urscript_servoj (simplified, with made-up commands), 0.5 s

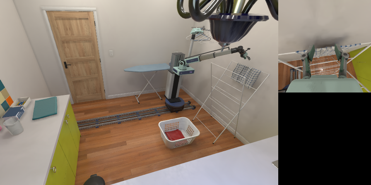R joints -35 115 204 207 33 -76 133, 734 625 1404, 17 76 -63, 99 -12 11, 62. Torso joints 687. Base. Camera 2197 -1502 1997, -82 24 -52, 27 96 1
servoj([-0.6113, 2.0105, 0.204, 0.207, 0.5699, -1.3213, 2.3132])
rq_move(91)
set_torso([0.687])
set_base([0.000, 0.000, 0.0000])

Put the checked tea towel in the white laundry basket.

servoj([-0.6683, 1.9202, 0.202, 0.205, 0.4665, -1.1405, 2.3435])
